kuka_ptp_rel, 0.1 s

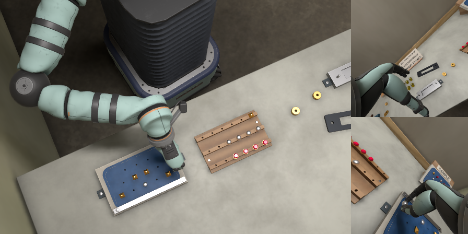R joints 55 69 -51 111 68 -84 91, 545 -278 63, 0 0 -100, 99 -16 0, 2, tips 13 28 104, 13 49 105, 6 37 55. L joints 77 82 -37 118 112 -107 88, 494 265 295, 0 0 -100, -100 0 0, 81, tips 13 10 103, 18 -89 104, 3 -90 105. Torso joints 220. Base. Camera 702 -375 1265, -21 13 -97, 54 84 0

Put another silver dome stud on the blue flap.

R: PTP_REL {A1 -2.22, A2 3.37, A3 1.13, A4 -0.27, A5 0.30, A6 4.13, A7 -3.45}
R: GRIP(0.0)
R: SET_middle({middle_x 0.0, middle_y 1.1, middle_z -1.5})
